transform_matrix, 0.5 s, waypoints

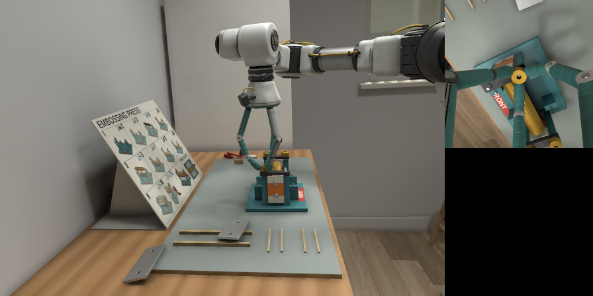R 451 -163 123, 0 0 -100, 41 -91 0, 16, tips 0 -14 199, 14 7 198, -11 7 199. Base. Camera 556 721 379, -1 -97 -23, -100 2 -6
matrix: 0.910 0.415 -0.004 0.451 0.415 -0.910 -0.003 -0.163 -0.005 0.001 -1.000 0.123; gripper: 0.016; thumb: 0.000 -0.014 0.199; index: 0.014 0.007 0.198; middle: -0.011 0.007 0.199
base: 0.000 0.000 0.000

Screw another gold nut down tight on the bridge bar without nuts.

matrix: 0.582 -0.813 -0.004 0.451 -0.813 -0.582 0.007 -0.163 -0.008 -0.001 -1.000 0.122; gripper: 0.001; thumb: 0.000 -0.004 0.196; index: 0.001 0.000 0.193; middle: -0.001 -0.004 0.194
